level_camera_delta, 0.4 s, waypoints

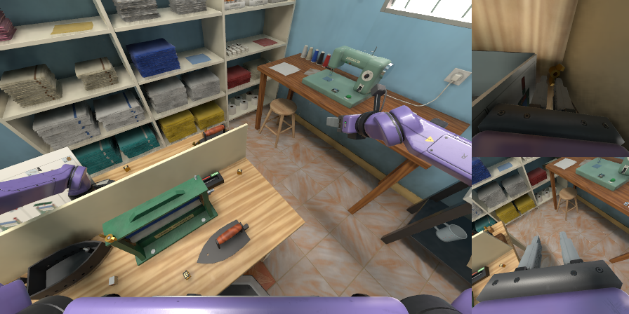R 349 379 477, -9 57 82, 99 0 11, 38. L -531 674 240, 4 94 -34, 50 -32 -81, 17. Base. Head 0 50. Camera 704, 0 77 64, 100 0 0

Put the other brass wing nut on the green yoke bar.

R500500500 L500500500500500500484 B500500500
